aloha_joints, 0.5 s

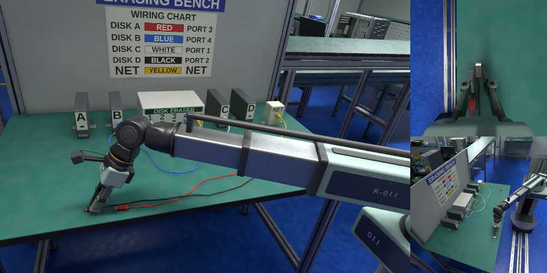R joints 30 90 134 131 15 -67 -36, 778 -363 820, 45 2 -89, 4 -100 0, 14. Torso joints 535. Base. Camera 737 226 1364, -33 -80 -50, -94 32 10
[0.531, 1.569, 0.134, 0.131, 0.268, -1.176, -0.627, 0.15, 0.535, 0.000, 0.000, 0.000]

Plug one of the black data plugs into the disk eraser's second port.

[0.536, 1.615, 0.129, 0.127, 0.216, -1.193, -0.493, 0.00, 0.535, 0.000, 0.000, 0.000]
